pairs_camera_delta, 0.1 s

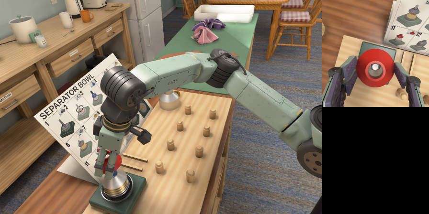R -138 142 616, -26 73 63, 14 -62 77, 69. Base. Camera 648, -9 -79 -61

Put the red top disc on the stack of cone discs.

position x=+1 y=+12 z=+9 grip=-8 | base forward=+0 left=+0 turn_left=+0.0
